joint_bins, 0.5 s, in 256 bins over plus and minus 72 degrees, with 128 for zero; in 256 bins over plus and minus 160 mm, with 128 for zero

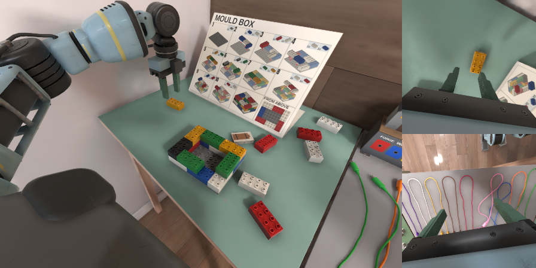R joints 150 80 -90 120 -72 111 -136, 380 -400 156, 0 -1 -100, 1 100 -1, 110. L joints 130 55 -87 76 92 -100 -70, 580 427 78, -1 0 -100, 100 -3 -1, 45. Torso joints 324. Base. Head 35 44. Camera 208 47 379, 59 41 -69, 57 -82 0

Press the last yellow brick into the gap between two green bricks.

128 128 128 128 128 128 128 255 122 124 128 113 125 134 117 104 128 128 128 128 128 128
